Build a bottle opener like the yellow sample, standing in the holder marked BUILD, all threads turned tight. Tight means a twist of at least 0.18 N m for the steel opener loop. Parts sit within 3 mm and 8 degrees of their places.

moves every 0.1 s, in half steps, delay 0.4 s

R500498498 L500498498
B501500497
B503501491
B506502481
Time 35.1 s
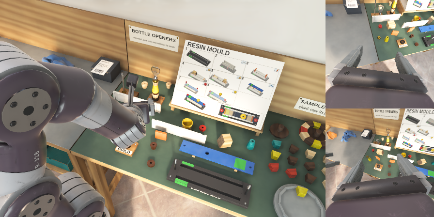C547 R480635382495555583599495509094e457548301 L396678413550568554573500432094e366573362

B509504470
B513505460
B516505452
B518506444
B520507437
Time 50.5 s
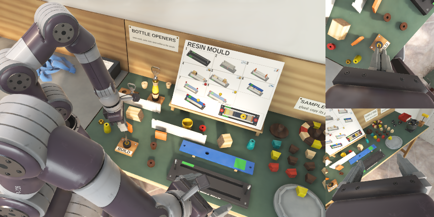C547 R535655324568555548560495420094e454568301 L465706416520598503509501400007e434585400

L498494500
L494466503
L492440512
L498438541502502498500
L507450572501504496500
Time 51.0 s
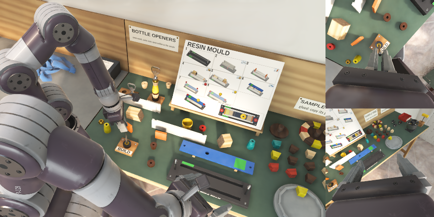C547 R535655324568555548560495420094e454568301 L465706416520598502509501400031e434585400

L514470597501504494500
L516486607501506494500
L515498611500506492500
L513502610500506492503
L511506610500506492500
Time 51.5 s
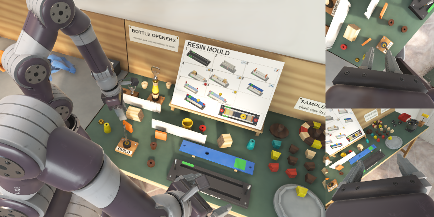C547 R535655323568555548560495420094e454568301 L465694426523597502507501400034e433574404

L508510608503506493500
L506516609503504493500
L506518609502504491504
L504520609502506491500
L502522607502506491500
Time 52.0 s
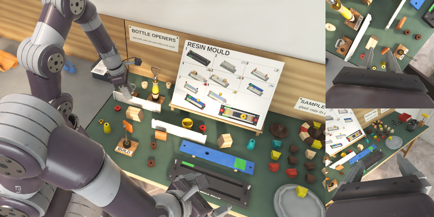C547 R535655324568555548560495420094e455568301 L468694454529596500502499400037e435578421

L501528604500506492500
L501532604502506491504
L501540602502504491500
L502546597502504491500
L507558588500506492500
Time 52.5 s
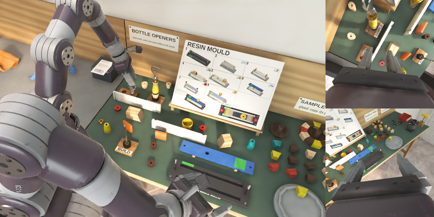C547 R535655324568555548560495420094e455568301 L469701484536593498496499400041e435594443

L513566577502506491500
L523576555502504491500
L526572532503504493503
L521546512
L509516502502500498500
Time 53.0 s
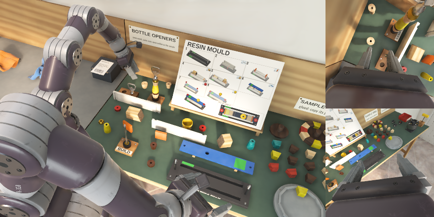C547 R535655324568555548560495420094e454568301 L471714508542591495491499400045e434618460

hold
R497498496
hold
hold
hold
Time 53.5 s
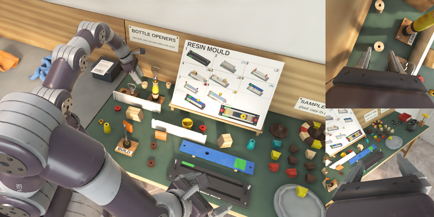C547 R535655324568555548560495420094e455568301 L474725513545589494489499401048e436630463

hold
L500496498
hold
L500496498
L499494496
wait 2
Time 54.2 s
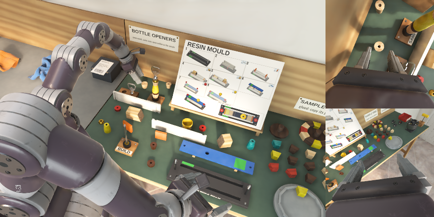C547 R535655324568555548560495420094e454568301 L474725513545589495489500401048e436630463

hold
L512520500
L524540499
L528548499
L524540498
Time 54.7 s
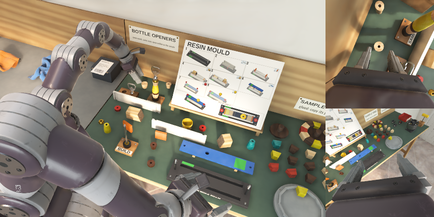C547 R535655324568555548560495420094e454568301 L474724513545589495489500401048e436630463

L513524495
hold
hold
hold
L500498498502500500460
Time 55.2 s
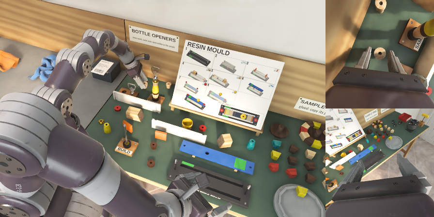C547 R535655324568555548560495420094e454568301 L480734513545589494489499401048e439639464

L500498498502500500460
L500496498500500500460
hold
hold
hold
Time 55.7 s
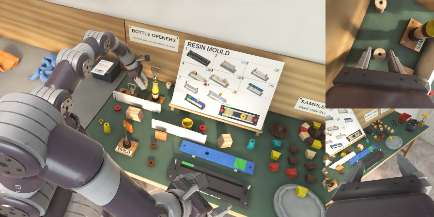C547 R535655324568555548560495420094e454568301 L480735513545589495489500401048e439640464

L500498498500500500468
hold
L499492496
L500462490500502500500
L501428482500504500500
L498410460500510500500
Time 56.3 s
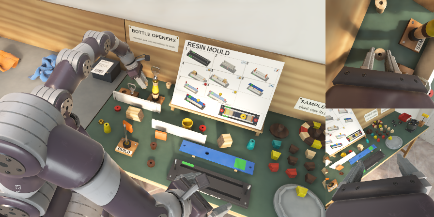C547 R535655324568555548560495420094e454568301 L480734513545589495489500401032e439640464

L498412435500514500500
L497422417500516500500
L492432404498516500500
L489444396498516500500
L486454393498516500500
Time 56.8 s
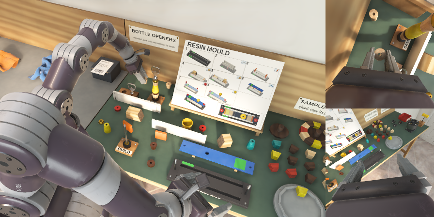C547 R535655324568555548560495420094e454568301 L480721507545589494485501401032e439627461

L481460390498516500500
L477464388498516500500
Re498500500 L475468389498516500500e491440453
L473474389496516501500
L469476390498516500500
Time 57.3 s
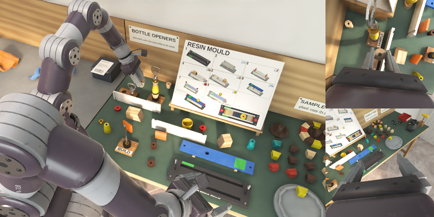C547 R535655324568555548560495420094e454568301 L478706483543589489472501404032e438603449

L467478390498516500500
L465480389498516500500
L463482389498516500500
L459482392498516500500
L460484394498516500500
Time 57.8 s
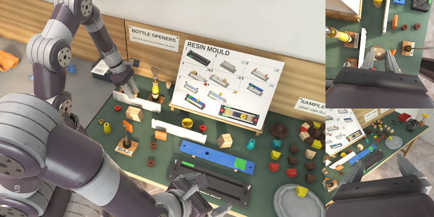C547 R535655324568555548560495420094e454568301 L471699455541589483459501409032e435588435

L468486398498516500500
L479490408498514500500
L489494443
L496498478498504500500
hold
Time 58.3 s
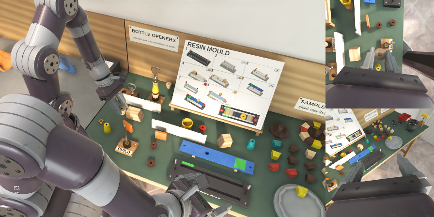C547 R535655324568555548560495420094e454568301 L462695427539589477448501415032e430579420

hold
L500498500
L502498498
L513500493
L525502491
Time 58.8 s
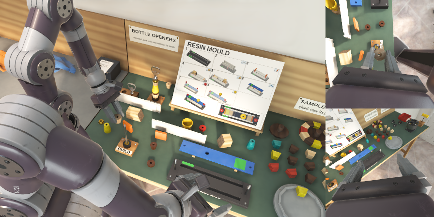C547 R535655324568555548560495420094e454568301 L460694418537589474443500418032e429577413

L529502490
L527502491
L517506495
L506512499
L498514500
